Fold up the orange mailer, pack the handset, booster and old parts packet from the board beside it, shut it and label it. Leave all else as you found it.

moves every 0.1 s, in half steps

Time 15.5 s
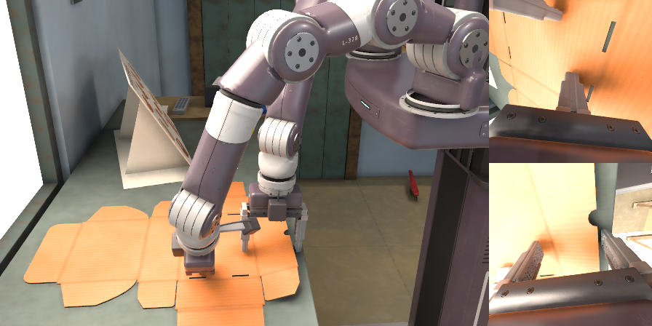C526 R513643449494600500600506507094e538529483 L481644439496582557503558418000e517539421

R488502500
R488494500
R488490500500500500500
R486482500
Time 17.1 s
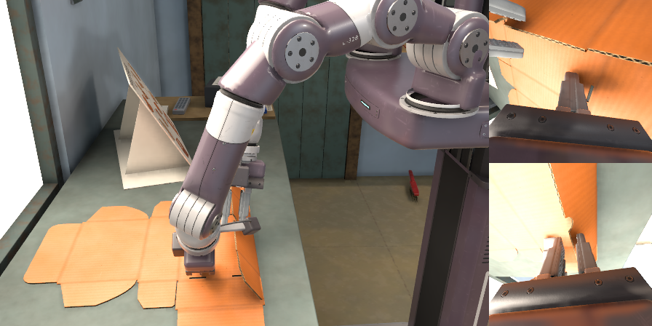C526 R495630448489594468599513505022e529520496 L481644439496582557503558418000e517538421

R474528504486500506500
R482526502
R484524502498500502500
R486522502
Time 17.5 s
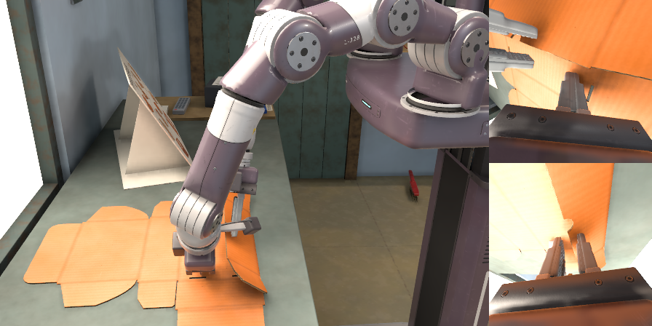C526 R491634448488591461599515504023e527526499 L481644439495582557503557418000e517539421

R490520502
hold
hold
hold
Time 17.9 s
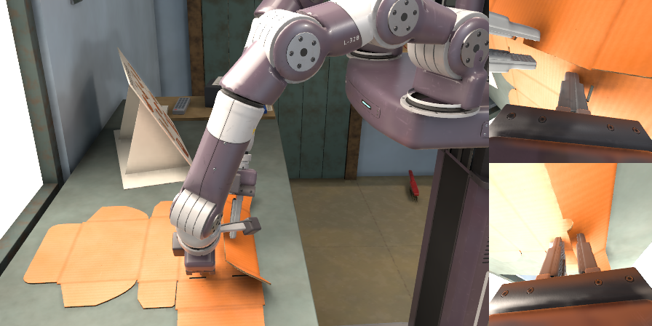C526 R491635448487591462599515504023e527527499 L481644439495582557503557418000e517539421

hold
hold
hold
hold
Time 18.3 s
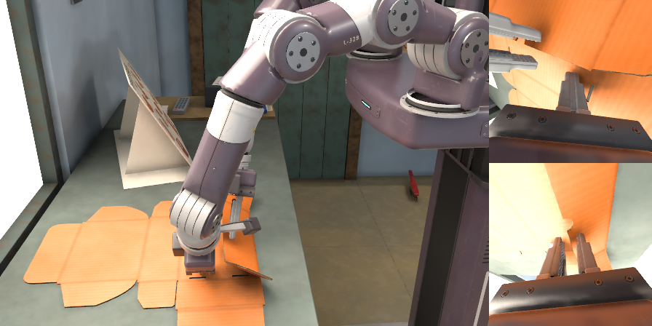C526 R490635448487591462599515504023e527527499 L481644439495582557503557418000e517539421

hold
hold
hold
hold
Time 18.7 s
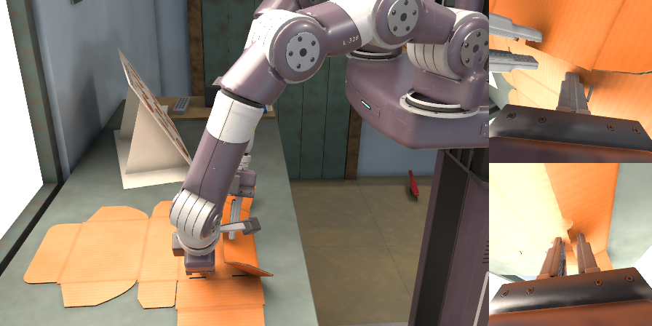C526 R490635448487591462599516504023e527527499 L481644439496582557503557418000e517539421

hold
hold
hold
hold
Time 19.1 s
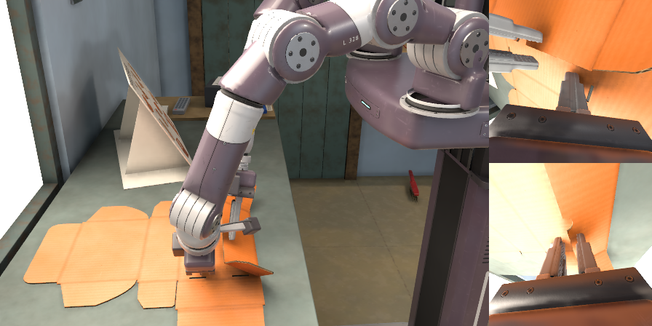C526 R490635448487591462599516504023e527527499 L481644439496582557503558418000e517539421

hold
hold
hold
hold
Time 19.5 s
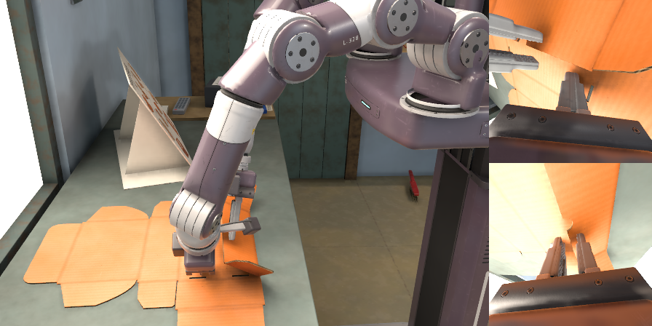C526 R490635448487591462599516504023e527527499 L481644439496582557503558418000e517539421

R512488504506500500500
R526470504512500498507
R540460502518500496500
R546454506520506494509 L512510504498500496500
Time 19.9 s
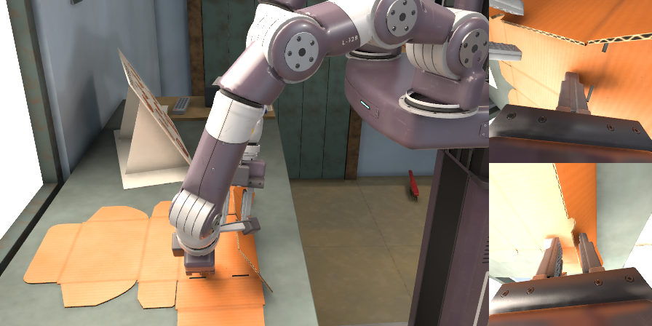C526 R495630448489595469599513505030e529519495 L481644439496582557503558418000e517538421

R540450530516536484500 L514484488494494492500
R532450556512570474500 L516456470488486488510
R524464564508588474500 L512436460484478486506
R518482560506594476504 L514436460484472482509
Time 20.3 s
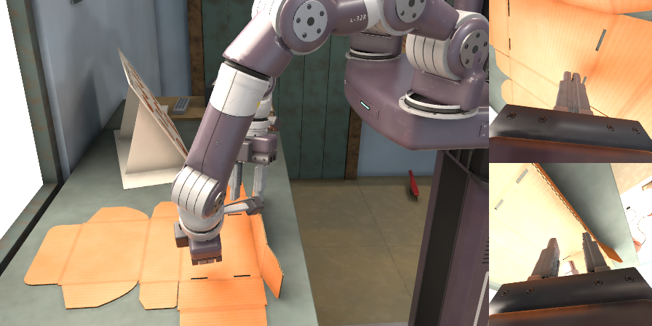C526 R502620459494598483589497454043e532507497 L483634432496587550519549415002e519528420

R512494554506596480500 L518446462484464478500
R510498552506598482500 L522456462484456474506
R510502550504598482500 L526464464484450472500
R510504550504598484500 L530468466482444470507
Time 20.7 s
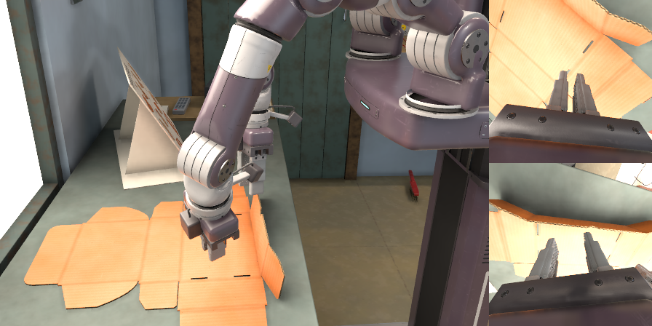C526 R504620470498599489532490406043e530504501 L488625423498592538556532424021e523516420

R508504550506598486500 L534472470482440472500
R508502548508598486504 L536476472482438474507
R510502550508598488500 L538482476480438474500
R510504548508598490503 L540486482480438476508
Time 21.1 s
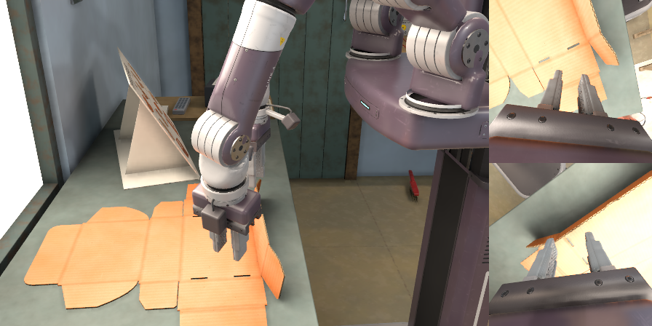C526 R506621481502600494458495409048e528502505 L496621417502597525589509456036e527508421

R508504548510600490500 L542490488480440478500
R508504548510600490500 L546496492478440482507
R508504550510600492500 L548502498476440484500
R510502550512600492500 L550506504476440486507
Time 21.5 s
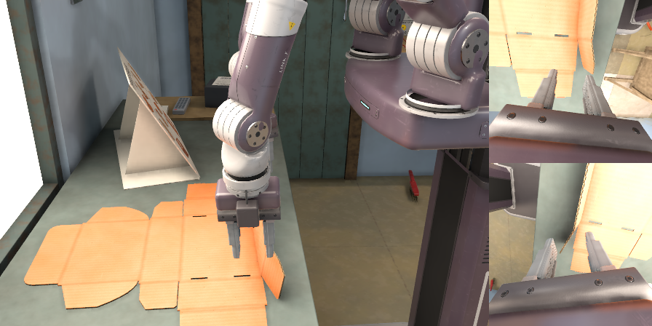C526 R507622491507600498407506464048e525502509 L506621416507599511600493501050e529502423

R508502548514600494503 L552510508476442490500
R508504544514594494500 L548508508478446492500
R506502528508558496500 L530504506486468496500
R502500510504520500500 L510500504496490498500
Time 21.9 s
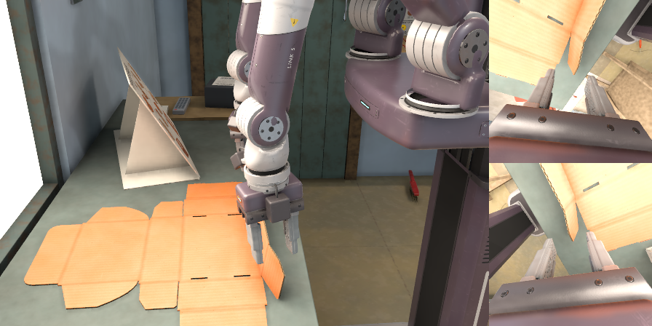C526 R508623499510599500402510519051e523502512 L514623417510600501594491532050e530501427

R502498502 L504500502500498498500
hold
L502498502
R502500502
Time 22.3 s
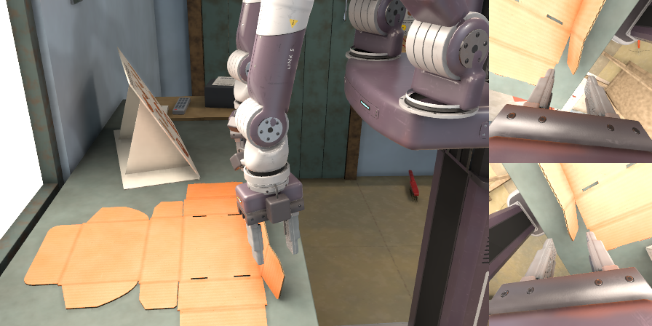C526 R508623498510599501402510519051e523501512 L514623417511599501594490533050e530501427

hold
R502500502 L502498502
R502500502 L504496504
hold
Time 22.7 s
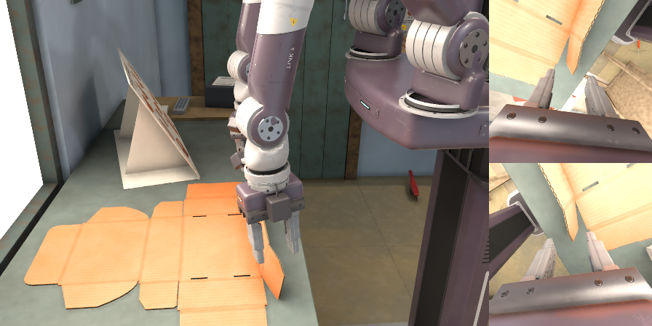C526 R508623498510599501402510519051e523502512 L514623417511599501594490533050e530500427

R502500504
hold
hold
R504518508500500500494 L510518504500496500495
